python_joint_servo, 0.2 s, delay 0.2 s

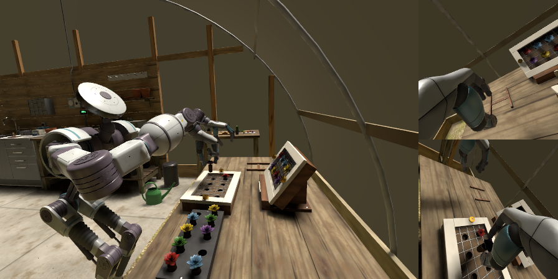R joints 125 36 -74 112 69 -78 32, 733 5 159, 9 -11 -99, 75 66 -1, 24, tips 21 27 153, 22 89 155, 9 54 86. L joints 111 66 -58 121 45 -80 60, 775 332 196, 33 6 -94, -93 -16 -34, 50, tips 21 -23 154, 33 -93 154, 9 -93 154. Torso joints 291. Base. Camera 951 -925 445, -22 96 -18, 98 21 -6
right.servo_j([2.183, 0.633, -1.284, 1.950, 1.208, -1.368, 0.551])
right.gripper.move(0.024)
right.move_thumb(0.021, 0.027, 0.153)
right.move_index(0.022, 0.089, 0.155)
right.move_middle(0.009, 0.054, 0.086)
left.servo_j([1.940, 1.158, -1.018, 2.113, 0.785, -1.394, 1.042])
left.gripper.move(0.050)
left.move_thumb(0.021, -0.023, 0.154)
left.move_index(0.033, -0.093, 0.154)
left.move_middle(0.009, -0.093, 0.154)
torso.move(0.291)
base.move(0.000, 0.000, 0.000)

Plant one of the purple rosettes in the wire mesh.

right.servo_j([2.150, 0.532, -1.319, 1.921, 1.131, -1.349, 0.613])
right.gripper.move(0.020)
right.move_thumb(0.021, 0.030, 0.152)
right.move_index(0.022, 0.086, 0.154)
left.servo_j([1.941, 1.157, -1.017, 2.114, 0.785, -1.394, 1.043])
left.move_middle(0.009, -0.094, 0.154)
